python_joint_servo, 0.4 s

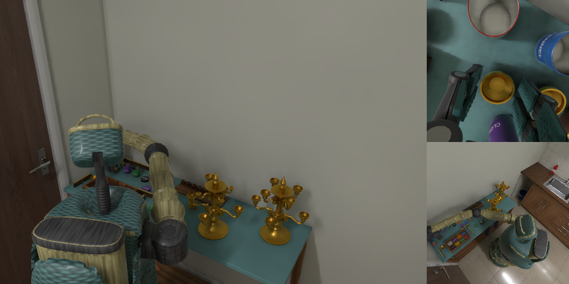R joints 100 -17 65 41 -61 -80 -25, 866 318 36, -1 0 -100, 97 -22 -1, 54. Torso joints 517. Camera -870 -461 1174, 88 9 -46, 13 -99 4
arm.servo_j([1.749, -0.290, 1.127, 0.711, -1.064, -1.398, -0.432])
arm.gripper.move(0.054)
torso.move(0.517)

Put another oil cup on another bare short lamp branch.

arm.servo_j([1.728, -0.290, 1.135, 0.713, -1.094, -1.385, -0.424])
